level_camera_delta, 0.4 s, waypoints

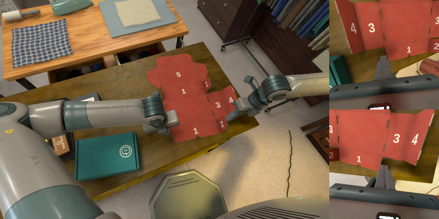R 335 708 288, -24 97 -6, 94 25 22, 0. L 51 709 223, 25 97 6, 94 -25 22, 0. Base. Camera 781, 5 91 42, 100 -5 0

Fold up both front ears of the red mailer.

R448527489500500501505 L552527512500500499501 B500500500
